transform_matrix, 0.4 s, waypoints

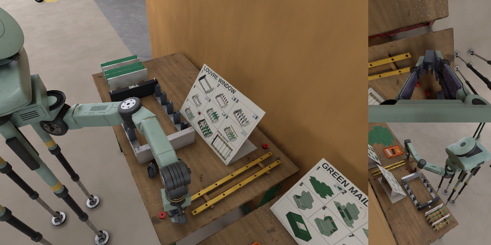R 512 -567 95, 0 0 -100, -98 21 0, 21. Base. Camera 390 -849 871, 32 61 -72, 88 -47 0
matrix: -0.215 -0.977 -0.002 0.512 -0.977 0.215 -0.002 -0.567 0.003 0.002 -1.000 0.095; gripper: 0.021
base: 0.000 0.000 0.000

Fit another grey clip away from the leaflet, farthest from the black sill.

matrix: -0.622 -0.783 0.001 0.504 -0.783 0.622 -0.003 -0.440 0.001 -0.003 -1.000 0.155; gripper: 0.000
